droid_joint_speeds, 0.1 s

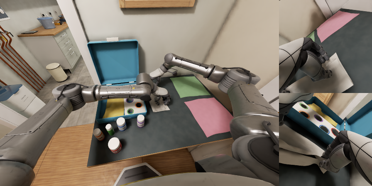R joints 59 59 -55 92 111 -65 -53, 654 -232 47, 0 5 -100, 3 100 5, 1, tips 16 32 134, 21 49 133, 6 50 135, -12 51 132. L joints 73 16 -77 102 67 -46 9, 487 -245 37, -1 -11 -99, 3 99 -11, 30, tips 15 -27 134, 25 -74 135, 7 -74 135, -11 -74 131. Torso joints 693. Base. Head -12 46. Camera 135 -19 543, 68 -14 -72, -20 -98 0

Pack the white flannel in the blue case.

[0.00, 0.00, 0.00, 0.00, 0.00, 0.00, 0.00, 1.00, 0.000, 0.000, 0.000, 0.000, 0.000, 0.000, 0.000, 0.000, 0.000, 0.000, 0.000, 0.000, 0.02, -0.02, 0.00, 0.01, -0.09, -0.07, 0.16, 0.65, -0.004, 0.029, 0.000, -0.004, -0.037, 0.000, 0.000, -0.030, 0.000, 0.000, -0.030, 0.000, 0.000, 0.000, 0.000, 0.00, 0.00, 0.00]
